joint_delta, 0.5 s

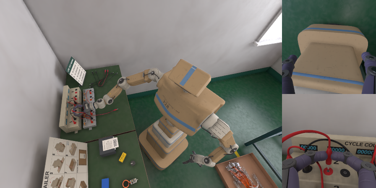R joints 54 44 -74 53 28 -22 166, 688 -533 924, 94 -32 -6, -32 -95 0, 4, tips 0 -10 129, 0 10 130. L joints -32 28 -7 84 -44 -37 -123, 26 314 502, -13 -23 -96, 99 7 -15, 126, tips 0 75 146, 0 -74 147. Torso joints 447. Base. Camera 593 226 1890, -39 -46 -80, -78 62 2

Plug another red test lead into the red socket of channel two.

R490480506465524522499496t500515489i500477483 L500500500501499499501500 B500500500
